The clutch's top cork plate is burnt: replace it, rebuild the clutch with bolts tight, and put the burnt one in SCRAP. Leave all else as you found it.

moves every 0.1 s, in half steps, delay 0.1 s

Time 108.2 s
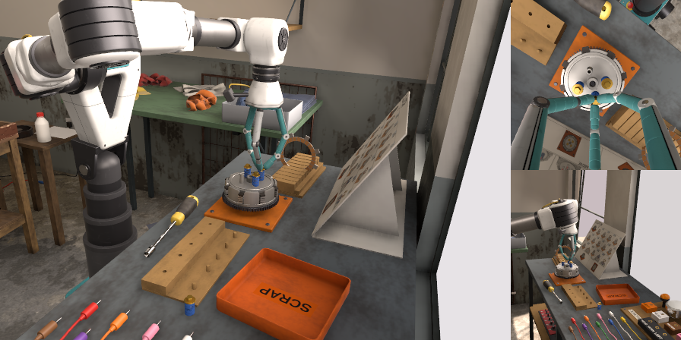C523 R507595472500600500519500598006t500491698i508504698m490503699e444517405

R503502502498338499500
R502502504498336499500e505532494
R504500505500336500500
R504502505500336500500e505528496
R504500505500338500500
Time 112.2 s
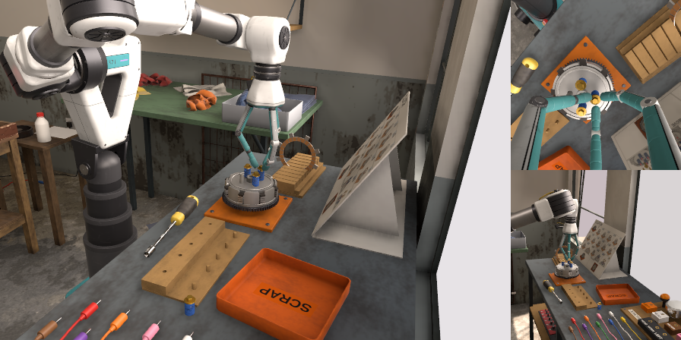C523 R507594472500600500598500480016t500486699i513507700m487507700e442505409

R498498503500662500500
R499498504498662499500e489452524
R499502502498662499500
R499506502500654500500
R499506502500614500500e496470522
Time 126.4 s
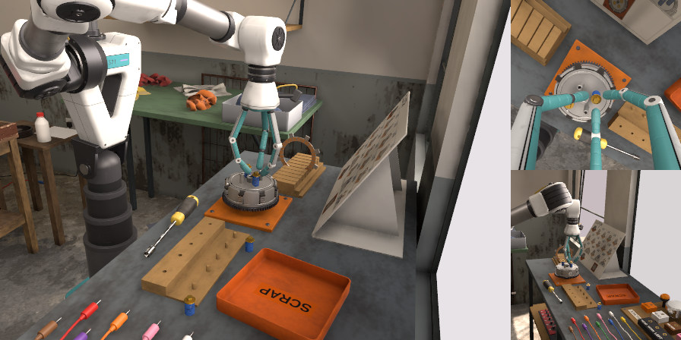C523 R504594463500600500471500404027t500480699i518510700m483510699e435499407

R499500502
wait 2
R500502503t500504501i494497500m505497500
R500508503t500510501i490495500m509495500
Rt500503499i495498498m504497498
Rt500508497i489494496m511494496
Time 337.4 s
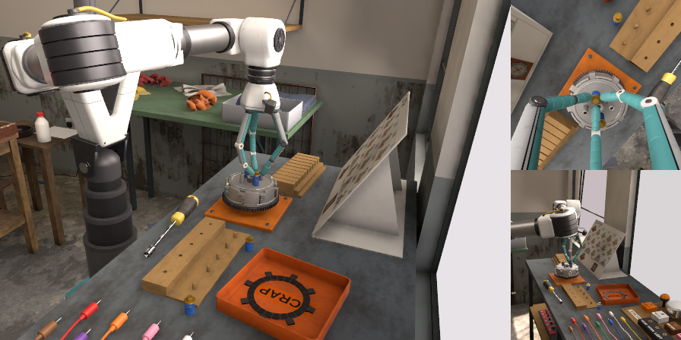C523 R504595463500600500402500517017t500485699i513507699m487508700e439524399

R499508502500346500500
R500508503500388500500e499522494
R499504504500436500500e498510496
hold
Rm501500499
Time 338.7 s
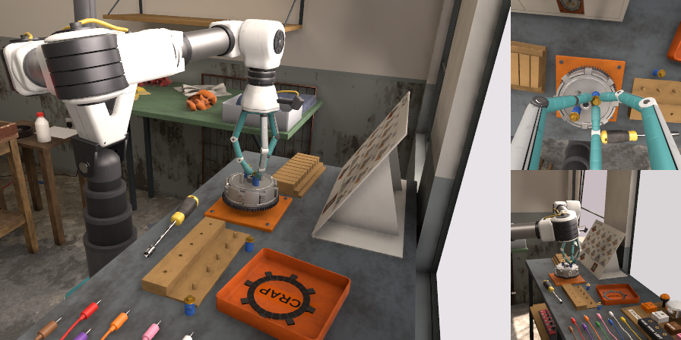C523 R504596463500600500428500430014t500487699i511507700m488507699e440528398

R498498503500574500500t500506498
R498500503500620500500t500504499i493496498e497490500
R499500504500648500500t500505499i492496497m508495497
R499500504500658500500t500506499i491495497m509494497e494478501
R499500504500660500500t500507498i489494496m510494496
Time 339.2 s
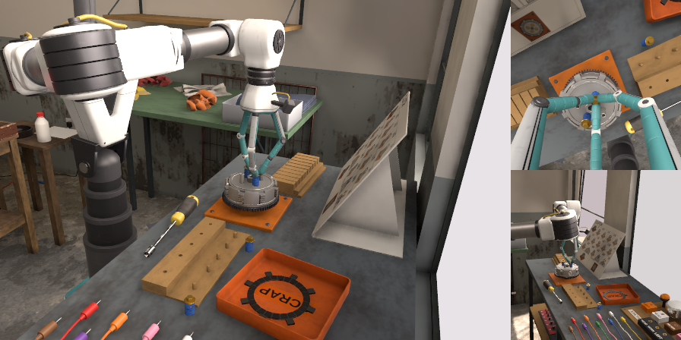C523 R504595463500600500401500485007t500490698i508504698m491506698e440526398

R500500503500662500500t500508497i488494495m512493495
R500502503500662500500t500509497i486493494m513492494
R500502503500662500500t500509497i485492494m514491494e494474501
R500502503500662500500
R500500503500662500500
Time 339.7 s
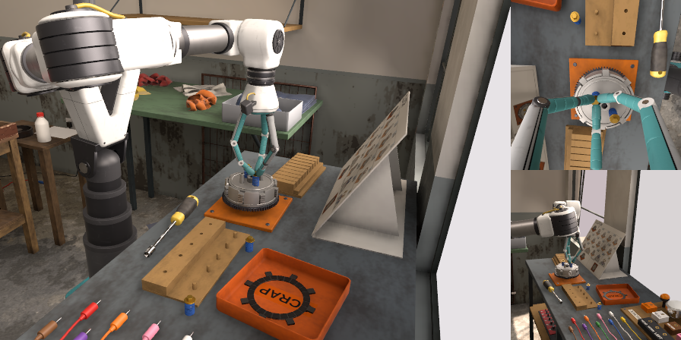C523 R504595463500600500443500582006t500491698i508504698m491506698e439522399

R500502503500662500500e496476505
R500502503500662500500
R500502503500662500500e494472505
R500502503500662500500
R500502503500662500500
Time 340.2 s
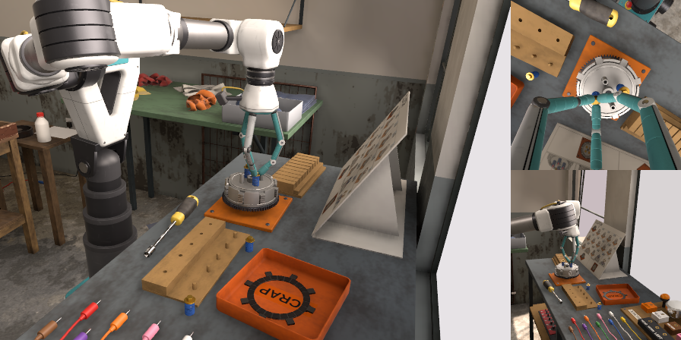C523 R504595463500600500549500587006t500491698i508504698m491506698e438516400

R500502503500664500500e495474506
R502502501500664500500
R500502500500662500500e494466511
R500502500500662500500
R500502500500662500500
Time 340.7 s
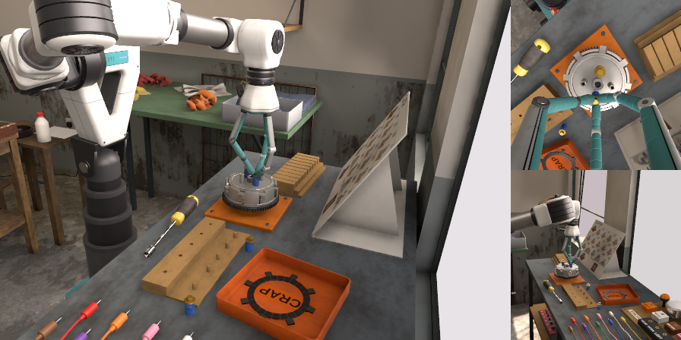C523 R504595463500600500600500493006t500491698i508504698m491506698e437510402

R499502502500662500500e495466514
R499502502500662500500
R499502502500662500500
R499502502500662500500e497462520
R499502502500662500500
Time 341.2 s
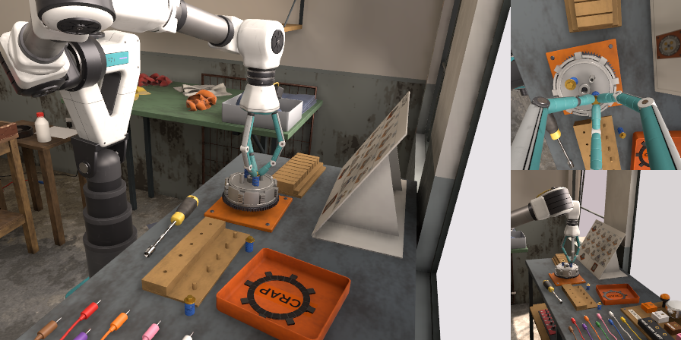C523 R504595463500600500537500407006t500491698i508504698m491506698e436503404

R499502502500636500500
R499502502500588500500
hold
R499502502500514500500
hold
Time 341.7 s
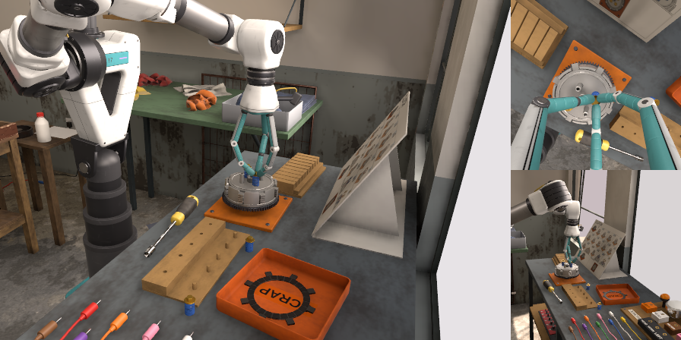C523 R504595463500600500467500406006t500491698i508504698m491506698e436497408

hold
R499500502
R499498502499492502500t500506498i490495496m510494496
R498494503499450502500t500499500i498500499m502498499
R498492503500402500500t500495502i504503501m497501501e499522484
R498492503500362500500t500495502i505503501m496502501e500530480
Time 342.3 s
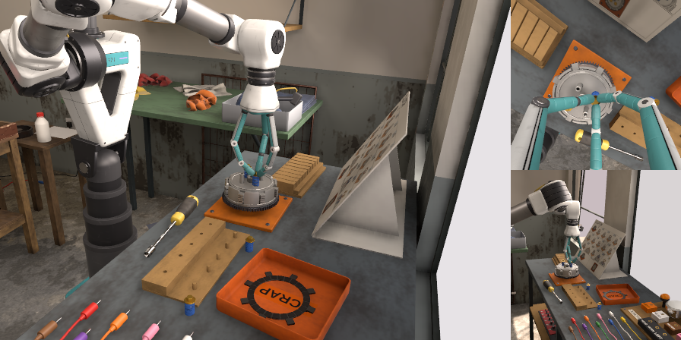C523 R504595463500600500472500404007t500490698i508504698m491505698e436498408

R499494502500344500500t500496501i505502501m496503501e500536477
R500496503500340500500t500499500i502501500m498501500
R500498503500338500500
R500498503500338500500i499500500e503542480
R498498503500338500500
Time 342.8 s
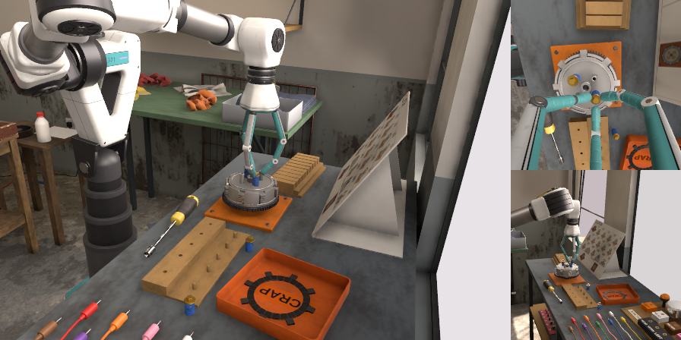C523 R504595463500600500567500425017t500485699i513507699m487507699e436505404

R499498504500338500500e506532489
R500498503500338500500
R499498502500338500500
R499498502498338499500e503536487
R499498502498338499500
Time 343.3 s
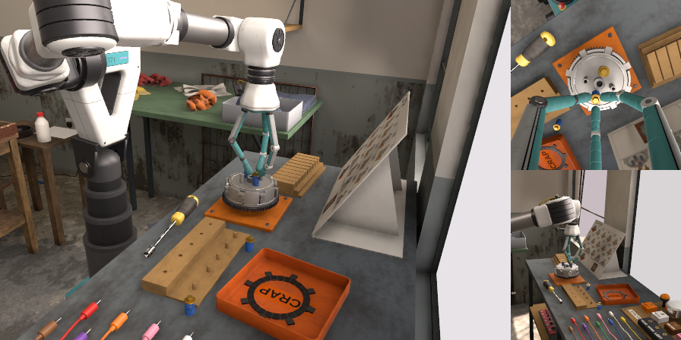C523 R504595463500600501596500528016t500485699i513507699m487507699e437512401

R499498504498338499500e505528494
R499498504499338502500
R499500504499338502500e506528495
R500498503499338502500
R498498503500338500500e501522493
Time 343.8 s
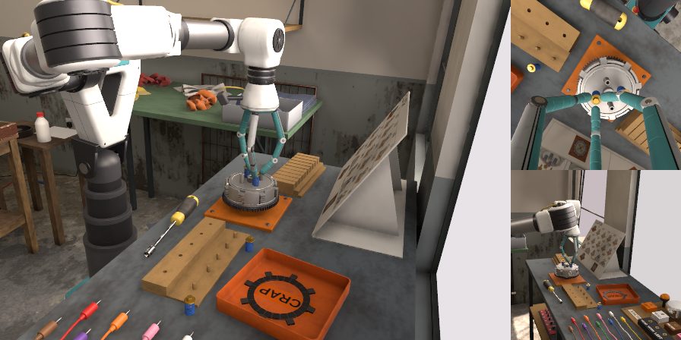C523 R504595463500600500517500599016t500485699i513507699m487507699e438518400

R498498503500338500500
R499500502500338500500
R500498503500338500500e501526493
R499498502500338500500
R499498504500338500500
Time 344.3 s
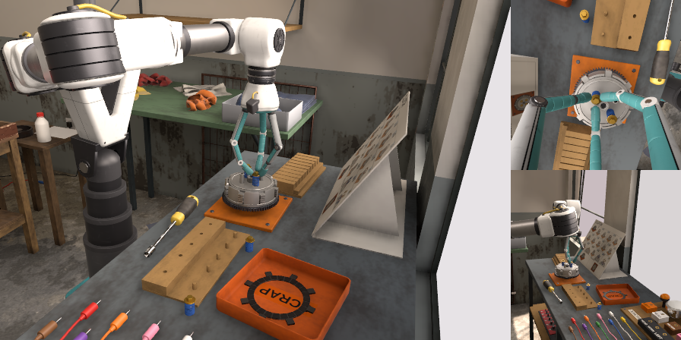C523 R504595463500600500419500558016t500485699i513507699m487507699e439523399

R500498503500338500500e502522497
R499504502500338500500
R500506503500346500500
R498506503500388500500
R498504503500436500500
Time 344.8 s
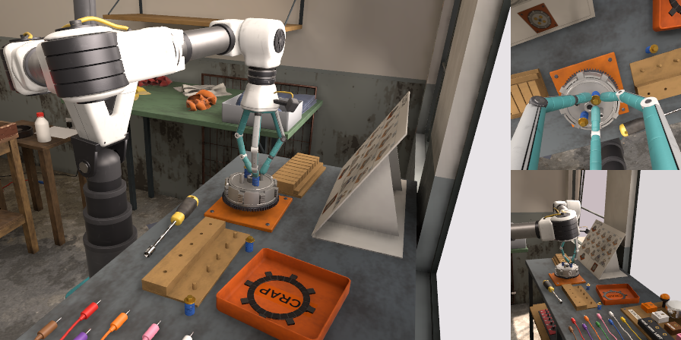C523 R504595463500600500412500453016t500485699i513507699m487507699e440528398

hold
hold
hold
hold
R500498503i496498500m504498500
R500498503500508500500e495496496
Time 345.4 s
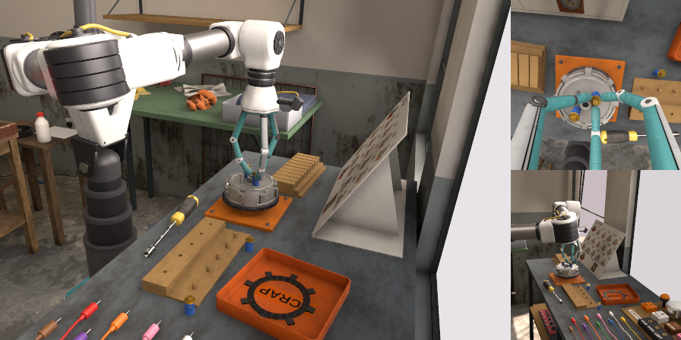C523 R504596463500600500428500430017t500485699i513507699m487507699e440529398

R500498503498550499500i499500500m500501500e496488499
R500498503498598499500t500506498i494496497m506497497
R499498504498636499500t500507497i491495496m509495496
R499498504501654498500t500506498m508494497e494486498
R499500504501660498500t500504499i493497498m506495498
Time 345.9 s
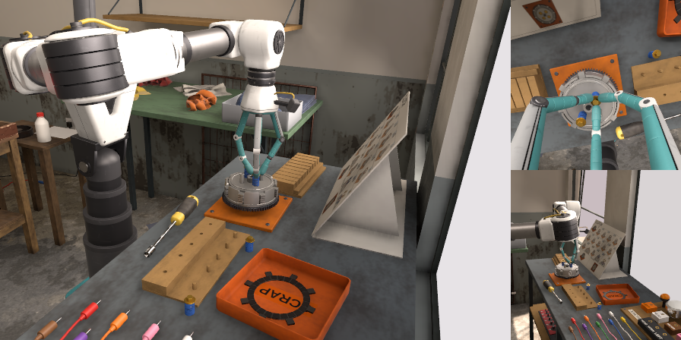C523 R504595463500600500407500464008t500489698i509504698m491506698e440527398

R500500503501662498500t500505499i492496497m507494497e494478501
R500500503500662500500i490495497m509493497
R500502503500662500500t500506498i489495496m510493496e493478499
R500502503500662500500t500507497i487494495m511492495
R500502503500662500500t500508497i486494495m512491495e494476501
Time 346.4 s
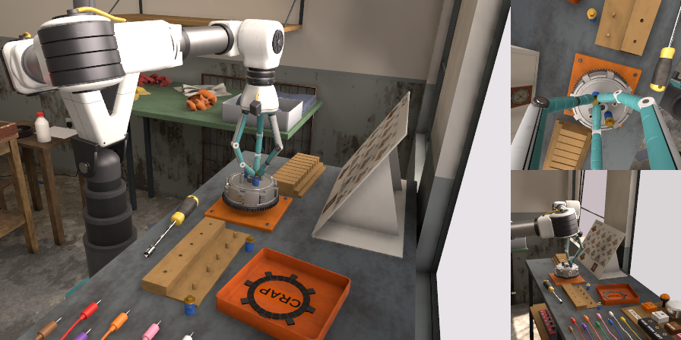C523 R504595463500600500427500568007t500491698i509504698m492507698e439523399

R500502503500662500500t500509497i485493494m513490494
R500502503500662500500
R500502503500662500500e493478502
R500502503500662500500
R500502503500662500500e494472505
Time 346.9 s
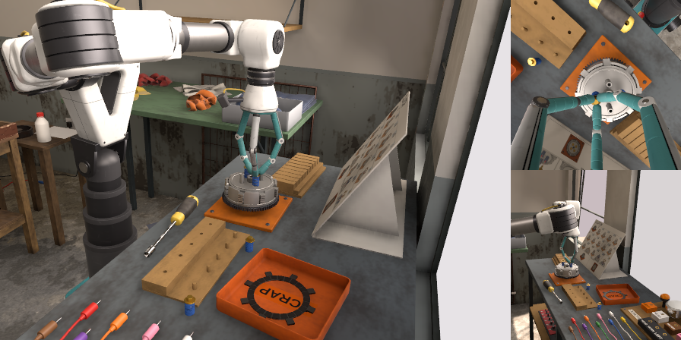C523 R504596463500600500529500596007t500491697i510503698m492507698e439519400

R502502501500664500500
R500502503500664500500
R499502502500664500500e492474504
R499502502500662500500
R499502502500662500500e493466509
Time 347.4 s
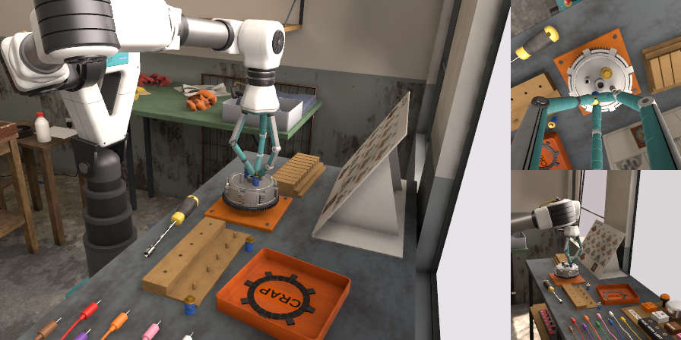C523 R504596463500600500599500515007t500491698i510502698m492507698e438513401

R499502502500662500500
R499502502500662500500
R499502502500662500500e496466515
R499502502500662500500
R499502502500662500500
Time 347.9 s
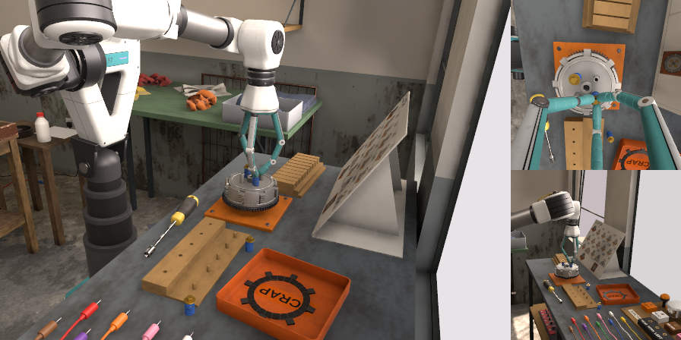C523 R504596463500600500557500418007t500491697i509502698m492507698e437506403

R499502502500654500500e495466516
R499502502500614500500
hold
R499502504500526500500
hold
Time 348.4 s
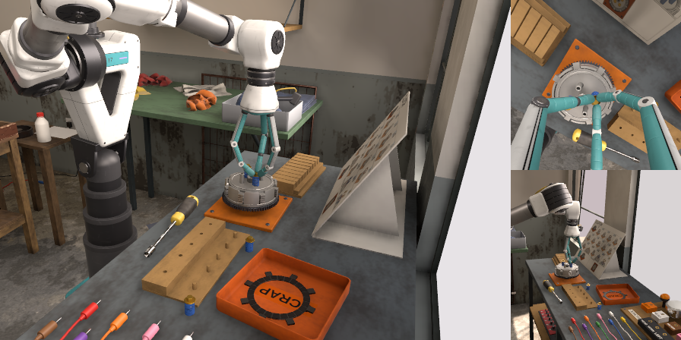C523 R504596463500600500469500405007t500491697i509503698m492507698e436499407

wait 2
R499500502t500507498i487495495m512491495
R499498502t500499500i495500498m503496498
R499492502t500491502i505506501m494501501
R499484504t500489502i509508502m490504502
R499472504t500490502i510507502m490505502
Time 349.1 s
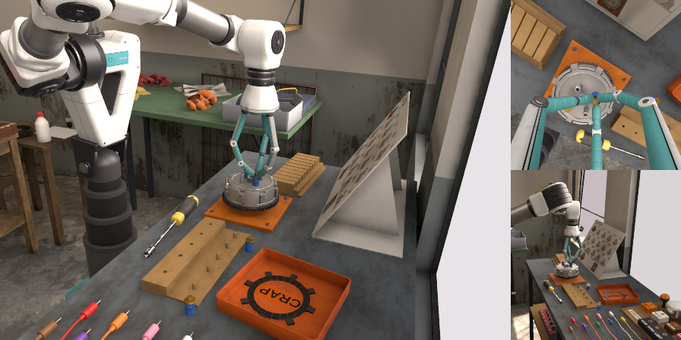C523 R504596463500600500466500406010t500488698i509505698m490506698e436499407

R499466502500496500500t500496501i505503501m495503501
R497470490500478500500t500499500
R497482475500456500500
R496492456500422500500e476524466
R494500440500396500500
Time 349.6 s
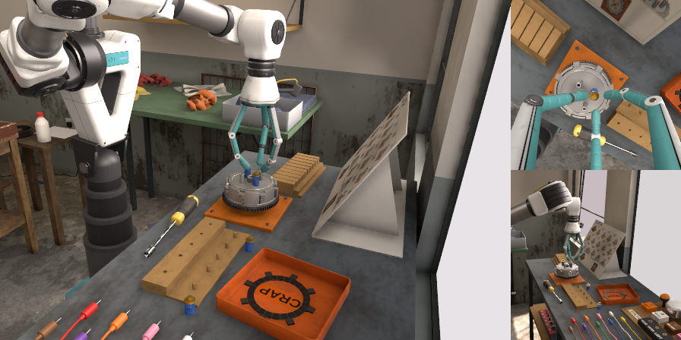C523 R504591462500600500475500403030t500479700i518511700m482511700e434498406

R493510434500378500500
R493520431500370500500
R493534434499368502500e474560455
R495538435497366500500e473556459
R493542437498366499500e474550465
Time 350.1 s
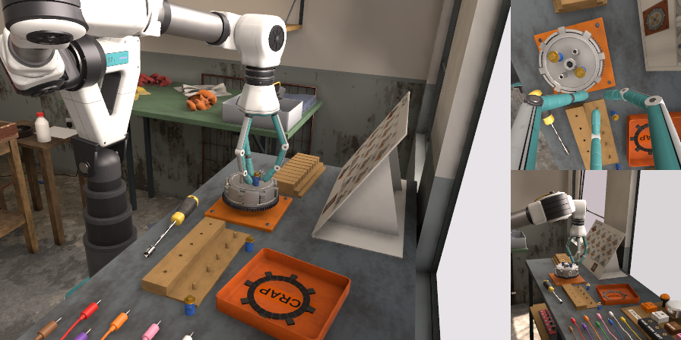C523 R503593449500600501552500414030t500479700i518511700m482511700e428508396

R493544437498366499500e471550465
R493544437500366500500e473548469
R493544437498366499500e470548470
R493544437497366500500e471546472
R493542437498370499500e474544475
